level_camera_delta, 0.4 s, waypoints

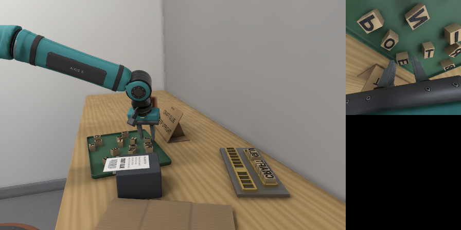R -105 334 902, 5 93 35, -99 0 13, 35. Base. Camera 1191, 0 27 96, 100 2 0

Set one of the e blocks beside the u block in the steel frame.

R500506500500500500465 B500500500
